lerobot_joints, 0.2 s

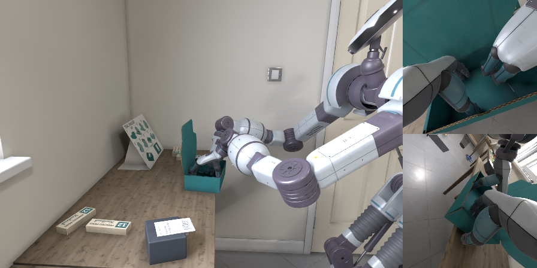R joints 43 44 -9 102 73 -76 -67, 690 -349 811, 30 -7 -95, 22 98 0, 61, tips 21 17 154, 30 98 154, 6 99 155. L joints 86 11 -79 92 26 -76 71, 726 -216 803, 0 -9 -100, -99 17 -2, 97, tips 22 -1 154, 30 -117 155, 6 -118 154. Torso joints 440. Base. Camera 794 1027 1333, -3 -97 -24, -100 3 1
{"right_j1.pos": 42.8, "right_j2.pos": 44.2, "right_j3.pos": -9.0, "right_j4.pos": 102.1, "right_j5.pos": 72.9, "right_j6.pos": -76.0, "right_j7.pos": -67.1, "right_grip.pos": 52, "right_thumb_x.pos": 21.2, "right_thumb_y.pos": 16.8, "right_thumb_z.pos": 153.5, "right_index_x.pos": 29.6, "right_index_y.pos": 98.4, "right_index_z.pos": 154.1, "right_middle_x.pos": 5.5, "right_middle_y.pos": 99.0, "right_middle_z.pos": 154.8, "left_j1.pos": 85.9, "left_j2.pos": 10.8, "left_j3.pos": -79.0, "left_j4.pos": 91.7, "left_j5.pos": 25.8, "left_j6.pos": -76.0, "left_j7.pos": 71.4, "left_grip.pos": 81, "left_thumb_x.pos": 22.0, "left_thumb_y.pos": -0.7, "left_thumb_z.pos": 154.0, "left_index_x.pos": 30.1, "left_index_y.pos": -117.3, "left_index_z.pos": 154.6, "left_middle_x.pos": 5.9, "left_middle_y.pos": -118.3, "left_middle_z.pos": 154.0, "t1.pos": 439.8, "forward.pos": 0.0, "left.pos": 0.0, "turn_left.pos": 0.0}

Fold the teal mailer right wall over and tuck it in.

{"right_j1.pos": 42.8, "right_j2.pos": 44.2, "right_j3.pos": -9.0, "right_j4.pos": 102.1, "right_j5.pos": 72.7, "right_j6.pos": -75.9, "right_j7.pos": -67.1, "right_grip.pos": 52, "right_thumb_x.pos": 21.6, "right_thumb_y.pos": 17.0, "right_thumb_z.pos": 153.6, "right_index_x.pos": 29.6, "right_index_y.pos": 98.2, "right_index_z.pos": 155.1, "right_middle_x.pos": 5.5, "right_middle_y.pos": 98.8, "right_middle_z.pos": 154.8, "left_j1.pos": 85.5, "left_j2.pos": 10.8, "left_j3.pos": -79.1, "left_j4.pos": 91.3, "left_j5.pos": 25.8, "left_j6.pos": -75.3, "left_j7.pos": 71.3, "left_grip.pos": 83, "left_thumb_x.pos": 21.7, "left_thumb_y.pos": 1.6, "left_thumb_z.pos": 153.7, "left_index_x.pos": 30.1, "left_index_y.pos": -117.4, "left_index_z.pos": 154.6, "left_middle_x.pos": 5.9, "left_middle_y.pos": -118.4, "left_middle_z.pos": 154.5, "t1.pos": 439.4, "forward.pos": -0.1, "left.pos": 0.0, "turn_left.pos": 0.0}
